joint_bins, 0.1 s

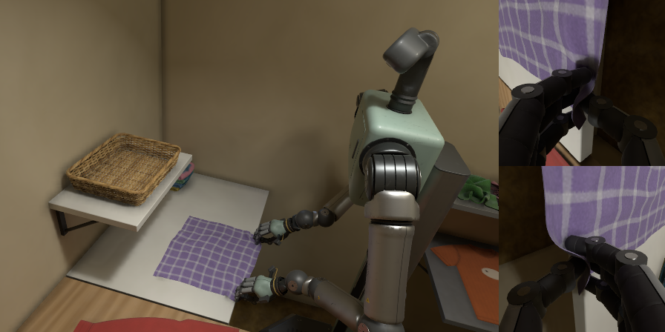R joints -22 21 -47 98 40 -26 14, 366 -123 811, 73 2 -68, 68 4 73, 0, tips 0 -5 145, 23 -6 143, 0 9 150, -23 3 147. L joints -14 36 -59 100 42 -28 30, 367 174 812, 74 -6 -67, -67 5 -74, 0, tips 0 4 144, 23 -1 146, 0 -10 148, -23 -2 146. Torso joints 926. Base. Camera 296 934 1833, 12 -84 -53, -97 -22 13

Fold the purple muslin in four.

127 130 129 134 129 124 126 1 128 128 128 128 128 128 128 128 128 128 128 128 128 130 129 136 128 120 124 0 128 128 128 128 128 128 128 128 128 128 128 128 128 128 128 128
